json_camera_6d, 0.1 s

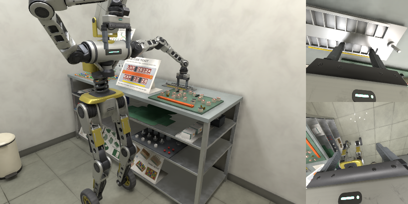R -155 -244 848, -2 94 33, -66 24 -71, 110. L 260 -138 1743, -4 94 35, 74 26 -62, 76. Base. Camera 1326, 2 -94 -34
{"right": {"position": [-0.155, -0.244, 0.848], "rotation": [0.749, 0.234, -0.619, -0.662, 0.237, -0.711], "gripper": 0.110}, "left": {"position": [0.260, -0.138, 1.743], "rotation": [0.671, -0.234, 0.704, 0.741, 0.265, -0.618], "gripper": 0.076}, "base": [0.000, 0.000, 0.000]}

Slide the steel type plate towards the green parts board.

{"right": {"position": [-0.153, -0.242, 0.846], "rotation": [0.749, 0.237, -0.618, -0.662, 0.238, -0.711], "gripper": 0.110}, "left": {"position": [0.300, -0.125, 1.707], "rotation": [0.695, -0.226, 0.682, 0.719, 0.220, -0.660], "gripper": 0.060}, "base": [0.000, 0.000, 0.000]}
